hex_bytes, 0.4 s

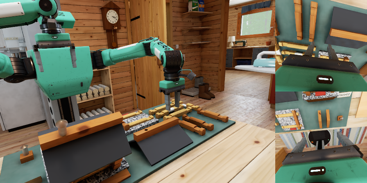R -310 49 647, 0 100 0, -77 0 -63, 110. L 137 266 703, 0 100 0, -82 0 -57, 46. Camera 1151, -2 26 97, 100 8 0

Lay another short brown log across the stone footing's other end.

800800800800800800000A1C5E998280080080094D
